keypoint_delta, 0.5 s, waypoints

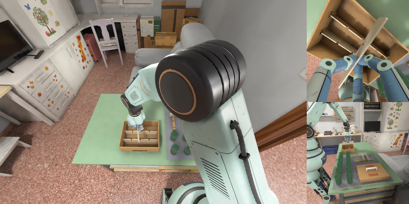R -90 618 321, 0 100 -1, 99 0 12, 0, tips 0 -10 146, 5 4 146, -6 4 145. Base. Camera 1567, 0 77 64, 100 0 0

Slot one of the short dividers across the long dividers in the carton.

R452510490494500502504501497t500515491i483489487m517489488 B500500500
